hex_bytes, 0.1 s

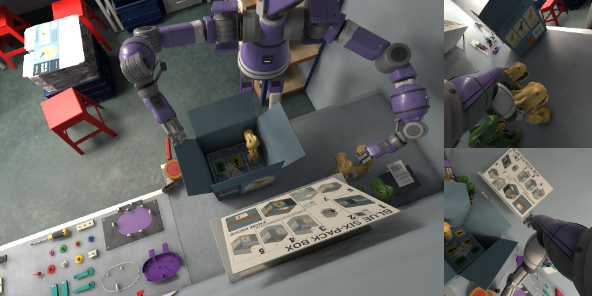R -234 782 372, 0 99 -17, 57 -14 -81, 96, tips 15 -36 106, 21 130 107, 4 130 109, -13 131 104. L 573 1119 344, 4 98 -17, 97 0 24, 47, tips 15 -14 124, 21 -74 125, 4 -79 125, -13 -71 122. Base. Camera 2097, -7 94 34, 100 8 0

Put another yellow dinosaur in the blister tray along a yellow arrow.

8008008008008008000008008008008008008008008008008008008007FF8007FC800800800AA6800800800800800800800800800800800800800800800
